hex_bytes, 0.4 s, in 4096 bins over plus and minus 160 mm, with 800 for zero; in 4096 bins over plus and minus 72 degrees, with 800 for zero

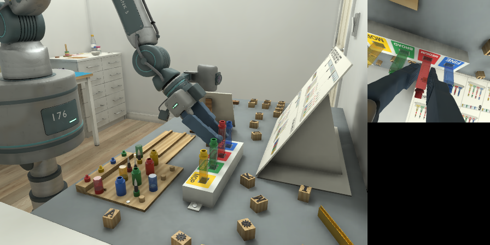R 82 256 600, 65 71 -26, 40 -2 92, 21. Base. Camera 336, -1 34 94, 100 2 0

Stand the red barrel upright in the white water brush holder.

84D803857800800800D58800800800
